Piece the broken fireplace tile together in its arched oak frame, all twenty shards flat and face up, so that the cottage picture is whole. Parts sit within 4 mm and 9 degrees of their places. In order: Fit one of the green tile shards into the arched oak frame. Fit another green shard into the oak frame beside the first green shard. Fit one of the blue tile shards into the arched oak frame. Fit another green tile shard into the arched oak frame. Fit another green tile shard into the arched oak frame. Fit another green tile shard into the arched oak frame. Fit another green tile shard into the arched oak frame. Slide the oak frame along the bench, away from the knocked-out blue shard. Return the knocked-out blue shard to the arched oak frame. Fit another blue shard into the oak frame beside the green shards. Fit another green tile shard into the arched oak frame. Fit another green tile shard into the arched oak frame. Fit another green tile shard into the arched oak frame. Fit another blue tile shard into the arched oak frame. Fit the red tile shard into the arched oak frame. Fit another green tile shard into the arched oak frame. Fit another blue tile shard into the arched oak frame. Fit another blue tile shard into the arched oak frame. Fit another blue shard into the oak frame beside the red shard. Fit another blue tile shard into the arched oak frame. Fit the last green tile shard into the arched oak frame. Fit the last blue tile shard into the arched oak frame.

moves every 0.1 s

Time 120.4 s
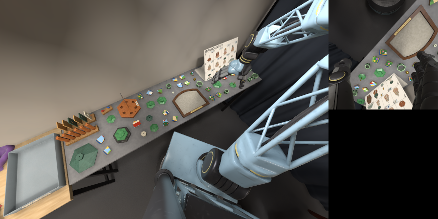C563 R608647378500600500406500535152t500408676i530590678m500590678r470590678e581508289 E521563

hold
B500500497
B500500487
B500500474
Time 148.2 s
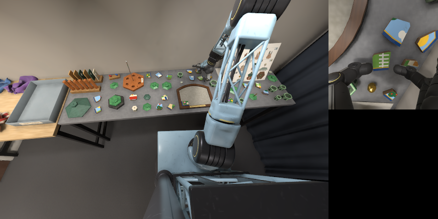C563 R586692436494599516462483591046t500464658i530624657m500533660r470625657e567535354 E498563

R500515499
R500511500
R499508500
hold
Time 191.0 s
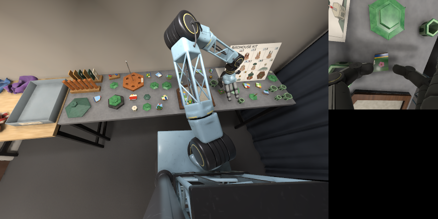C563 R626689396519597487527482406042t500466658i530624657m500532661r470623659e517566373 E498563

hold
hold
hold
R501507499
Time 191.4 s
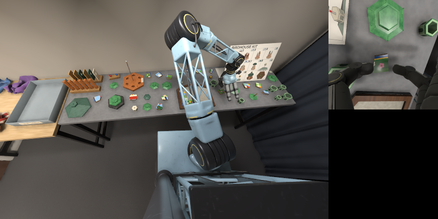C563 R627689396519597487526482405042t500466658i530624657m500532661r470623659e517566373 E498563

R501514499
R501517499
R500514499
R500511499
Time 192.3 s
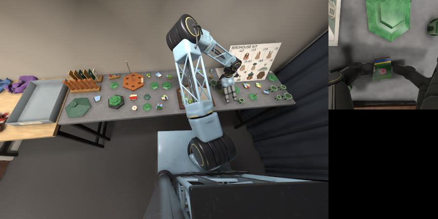C563 R627697396519597487526483405042t500466658i530624657m500532661r470623659e519570376 E498563

Rt500508500m500492499
Rt500511500m500489500
Rt500500499m500499500r500502498
Rt500501498i500495504m500496498r500499500
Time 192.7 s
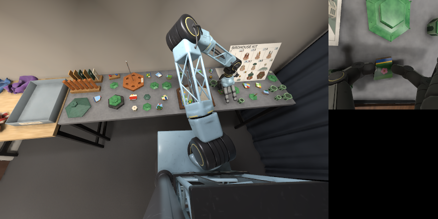C563 R627696396519597487526482405034t500471659i530624657m500528661r470622660e519570376 E498563

Ri500493506m500496497r500495504
R500499500t500503499i500492506m500494498r500494505
R500497500i500492506m500495498r500496503
R500493500i500492506r500498502
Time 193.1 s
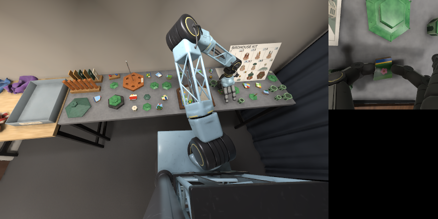C563 R627696396519597487526482405035t500470658i530616664m500527660r470614666e519570375 E498563

R500490500i500492505r500498501
R500487500i500492505r500498501
R501486500i500492505r500499501
R501488500i500493504e496497498
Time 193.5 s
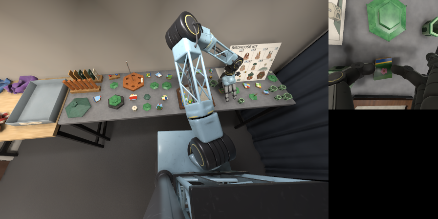C563 R627691396519597487526483405034t500470658i530606670m500527660r470607671e518567374 E498563

Ri500494504
hold
hold
hold
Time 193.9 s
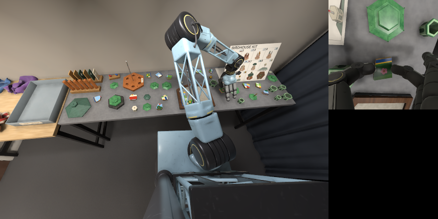C563 R627690396519597487526482405034t500470658i530601674m500527660r470610669e518567374 E498563

R500497500
R500493500
R500490500
R499489499500499500500
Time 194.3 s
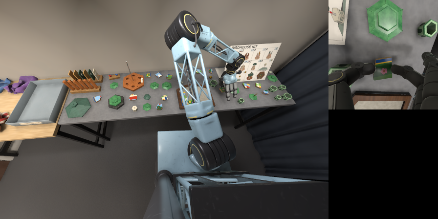C563 R627688396519597487526482405034t500470658i530600674m500527660r470610669e517566373 E498563

R498491499500496500500
R497494498500490500500
R493497496500478500500
R489497493500467500500
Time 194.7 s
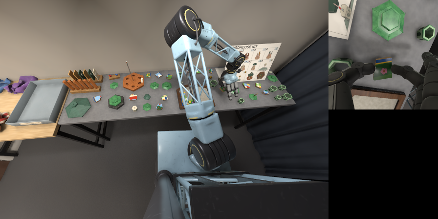C563 R626686395521597490541482410034t500470658i530600674m500527660r470610669e517560369 E498563

R486496490500462500500
R484497489500461500500e513455470
R484498490500462500500
R484498490500462500500
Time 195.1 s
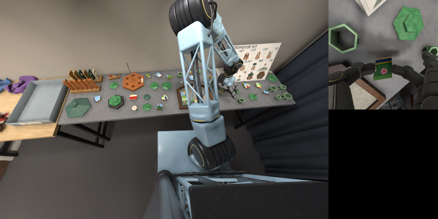C563 R620684392523597503582482445034t500470658i530600674m500527660r470610669e523541358 E498563

R485497490500463500500
R486498490500464500500
R486498491500465500500
R487498491500467501500
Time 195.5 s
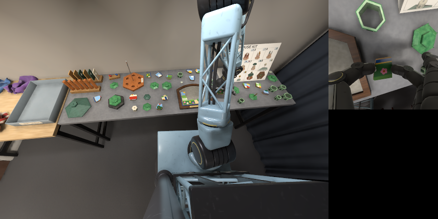C563 R614684388520597514598481493034t500470658i530600674m500527660r470610669e539525344 E498563

R488498492500469501500
R488499492500470501500
R488500493500471501500
R489500492501471501500
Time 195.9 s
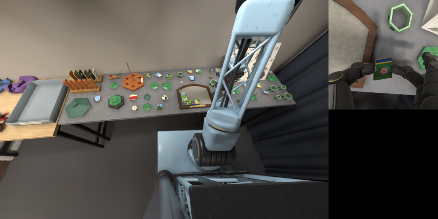C563 R608683385512597520592481535034t500470658i530600674m500527660r470610669e555517333 E498563

R489499493501471501500e533491480
R489499492500470501500
R487500492500467501500
R486501492500464501500
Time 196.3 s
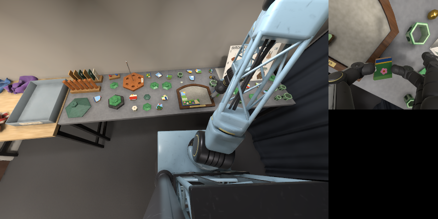C563 R604684382502597524568481571034t500470658i530600674m500527660r470610669e567514326 E498563

R486501491500460502500
R483501490500456501500
R482502490500454501500
R482502490500454501500
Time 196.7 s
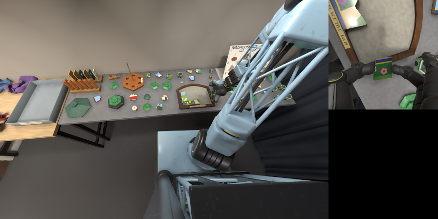C563 R596684378488597521515481597034t500470658i530600674m500527660r470610669e576513321 E498563

R482502490500454502500
R482503490499454501500e506505506
R482503490499454501500e502505508
R481504491499453501500e500505510
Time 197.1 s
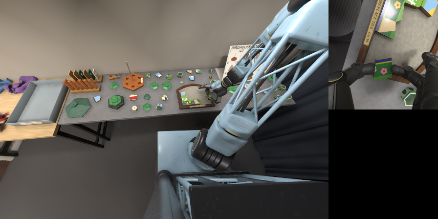C563 R589685374478597508452482586034t500470658i530600674m500527660r470610669e579515323 E498563

R482504491500453501500e500505509
R481504491500454501500
R481504491499456500500
R484504492499458500500
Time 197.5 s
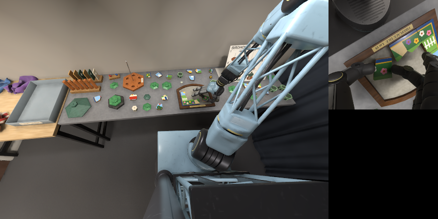C563 R581687370477597493410481538034t500470658i530600674m500527660r470610669e579516326 E498563

R489504495499467500500
R494504498500480500500
R497503499500491500500
R499501499500497500500
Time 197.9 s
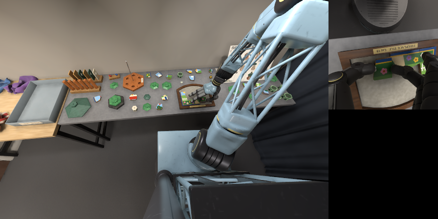C563 R578688368481597485402481506034t500470658i530600674m500527660r470610669e578518329 E498563

hold
hold
hold
R499502500
R499504499
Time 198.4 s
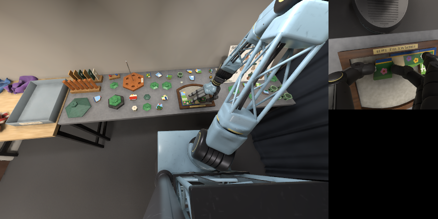C563 R578689368481597485402481506034t500470658i530600674m500527660r470610669e578518329 E498563

R499506499
R500506499501500500500
R500505500
R500504500
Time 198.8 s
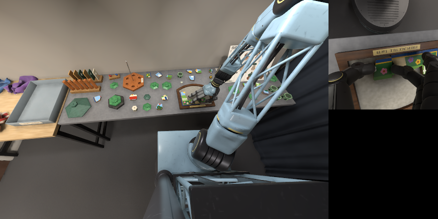C563 R578691368481597485402481506034t500470658i530600674m500527660r470610669e579519331 E498563

R500504500
R500504500
R500503499
R499501499
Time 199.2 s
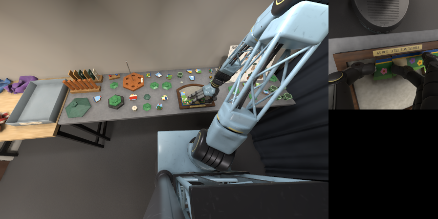C563 R578693368481597485402481505034t500470658i530600674m500527660r470610669e579520332 E498563

hold
hold
R500500499
hold
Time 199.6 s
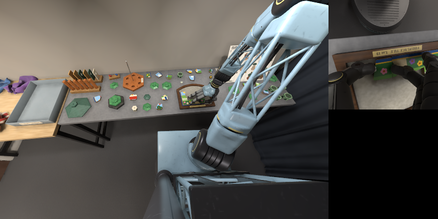C563 R577693367481597486402481505034t500470658i530600674m500527660r470610669e579520332 E498563

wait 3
R499500501m500496499r500501499
Rt500501500m500499500r500501500
Rt500499500m500501500
Rr500501499
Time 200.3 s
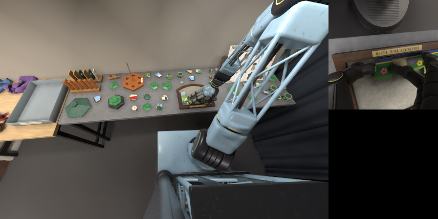C563 R577693368481597486402481505035t500470658i530600674m500528660r470609669e579520332 E498563

Rt500498500m500502500
Rt500498500
Rt500498500m500503500
Rt500498500
Ri500507496r500504498
Ri500515490r500509493
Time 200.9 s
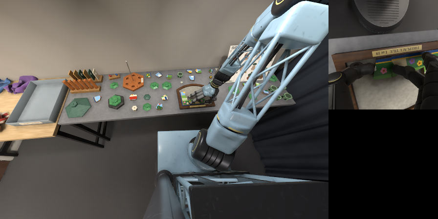C563 R577693368481597486402481505041t500467658i530601673m500531660r470611668e579520332 E498563

R500499500i500516490r500510492
R500497500i500515489r500509493
R500493500i500510492r500509492
R500489500i500505495r500505496
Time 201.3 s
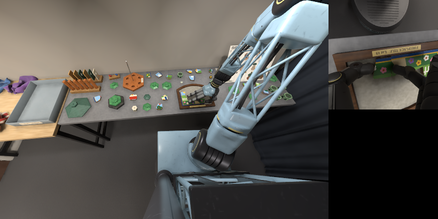C563 R577692368481597486402481505041t500467658i530618663m500531660r470621661e579519331 E498563

R501486500t500499500m500501500r500504496
R504487501
R511489503i500505496
R526492509501501500500
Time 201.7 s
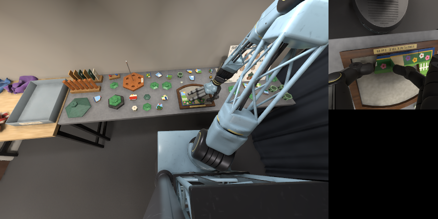C563 R579686368481597486402481505043t500466658i530619662m500532660r470624657e578517327 E498563

R542492514501502500500e514503499
R556493519502502500500i500504496e520507501
R564493522502502500500e525510503
R568494523502502500500e528513504
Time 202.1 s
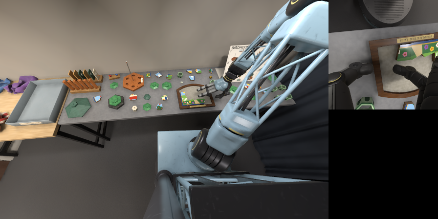C563 R600683375480597489402481507043t500466658i530622660m500532660r470625657e586519327 E498563

R569495523502502499500i500504496
R568496523502502499500
R567497523502503499500
R568498523503503499500
